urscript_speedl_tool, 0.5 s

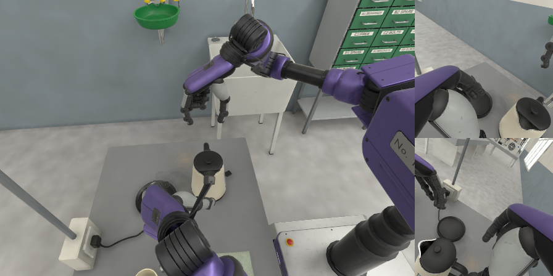R -20 600 656, 1 99 -10, -100 0 -8, 61, tips 26 21 218, 26 140 219, 11 76 129, -17 70 115, -37 68 104. L -83 694 384, 34 76 56, 92 -13 -38, 151, tips 26 6 218, 37 -170 219, 7 -171 219, -22 -172 213, -49 -170 185. Camera 938, -1 73 68, 100 2 0

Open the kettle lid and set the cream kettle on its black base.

speedl(in_tool([0.123, 0.000, 0.042, -0.01, 0.15, 0.00]), a=5) # right
rq_move(160) # right
set_thumb([0.002, 0.000, 0.000]) # right
set_index([0.000, 0.000, 0.000]) # right
set_middle([0.000, 0.000, 0.000]) # right
set_ring([0.000, 0.000, 0.000]) # right
set_little([0.000, 0.000, 0.000]) # right
speedl(in_tool([0.033, -0.046, 0.096, -0.22, 0.56, 0.33]), a=5) # left
rq_move(26) # left
set_thumb([0.000, 0.000, 0.000]) # left
set_index([0.000, 0.000, 0.000]) # left
set_middle([0.000, 0.000, 0.000]) # left
set_ring([0.000, 0.000, 0.000]) # left
set_little([0.000, 0.000, 0.000]) # left
